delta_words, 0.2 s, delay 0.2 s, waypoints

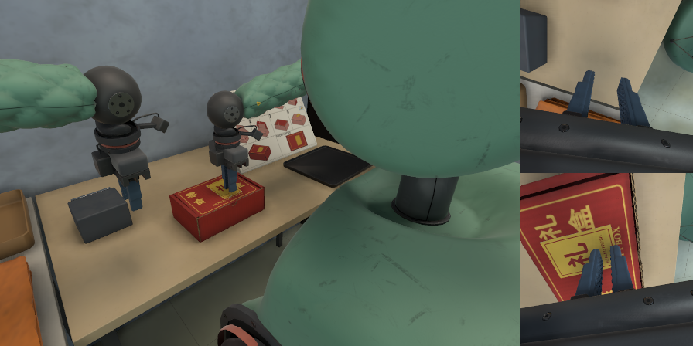R -87 387 675, -1 100 1, 66 2 -75, 12. L -256 300 479, -11 98 13, 65 18 -74, 30. Base. Camera 485, -1 46 89, 100 2 0

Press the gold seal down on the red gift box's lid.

R right 53 up 63 away 39 tipnear 1 open 19 L up 1 near 1 tipleft 1 B500500500
